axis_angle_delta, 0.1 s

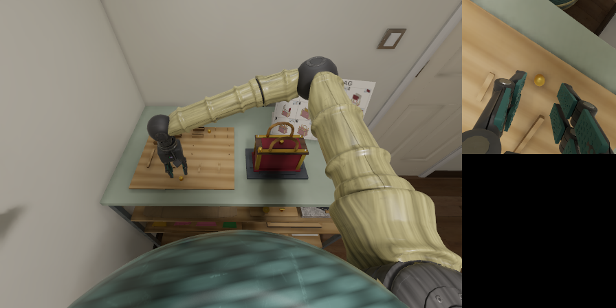R 599 127 74, 0 0 -100, -9 100 0, 44. Base. Head -10 51. Camera 125 -13 720, 62 -11 -78, -17 -99 0

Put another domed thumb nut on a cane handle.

position: 0.0 0.0 -0.3; rotation: 0.90 -0.28 -0.34 0.1
base: 0.0 0.0 0.0
